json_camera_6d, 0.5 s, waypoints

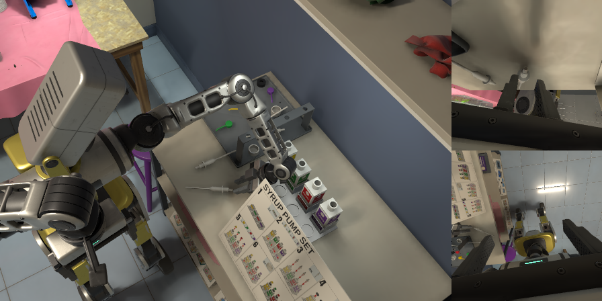R -219 182 722, -4 53 84, -78 51 -36, 110. L 43 124 1401, -68 34 66, -10 84 -54, 28. Base. Camera 1302, 4 -53 -84
{"right": {"position": [-0.219, 0.182, 0.722], "rotation": [0.618, 0.677, -0.400, -0.785, 0.507, -0.356], "gripper": 0.110}, "left": {"position": [0.043, 0.124, 1.401], "rotation": [0.729, 0.430, 0.533, -0.103, 0.838, -0.536], "gripper": 0.028}, "base": [0.000, 0.000, 0.000]}

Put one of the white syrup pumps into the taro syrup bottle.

{"right": {"position": [-0.219, 0.182, 0.723], "rotation": [0.618, 0.677, -0.400, -0.785, 0.507, -0.356], "gripper": 0.110}, "left": {"position": [0.008, 0.136, 1.435], "rotation": [0.731, 0.418, 0.539, -0.085, 0.840, -0.536], "gripper": 0.028}, "base": [0.000, 0.000, 0.000]}
